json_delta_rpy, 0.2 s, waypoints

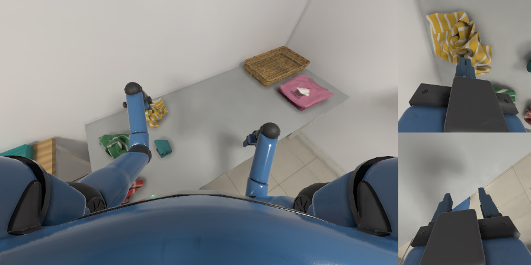R 424 -300 919, 18 0 -98, 0 -100 0, 60. L 663 326 962, 32 5 -95, -92 -25 -32, 2. Base. Head 0 60. Camera 97 0 1626, 50 0 -87, 0 -100 0

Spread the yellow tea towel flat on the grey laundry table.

{"right": {"position": {"x": 0.1, "y": 0.0, "z": 0.0}}, "left": {"position": {"x": 6.2, "y": -11.7, "z": 44.5}, "rotation": {"roll": -3.2, "pitch": -4.9, "yaw": 5.4}, "grip": 0.00}, "base": {"forward": -0.1, "left": 0.1, "turn_left": 0.0}}
